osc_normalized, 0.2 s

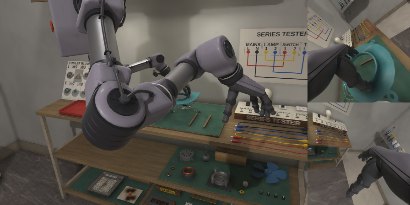R 380 -360 334, 0 0 -100, 100 0 0, 96, tips 15 -12 123, 26 105 124, 5 106 125, -16 106 122, -40 102 103. L 463 307 154, 3 3 -100, -81 59 -1, 96, tips 19 7 124, 27 -111 122, 5 -110 124, -17 -112 118, -41 -107 99. Base. Camera -62 -904 667, 28 88 -38, 94 -33 -8

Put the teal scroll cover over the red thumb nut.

[0.000, 0.000, 0.000, 0.000, 0.000, 0.000, -1.00, 0.000, 0.000, 0.000, 0.000, 0.000, 0.000, 0.000, 0.000, 0.000, 0.000, 0.000, 0.000, 0.000, 0.000, 0.000, -0.164, 0.179, 0.029, 0.004, -0.004, 0.000, -0.84, 0.000, 0.000, 0.000, 0.000, 0.000, 0.000, 0.000, 0.000, 0.000, 0.000, 0.000, 0.000, 0.000, 0.000, 0.000, 0.000, 0.000, 0.000]
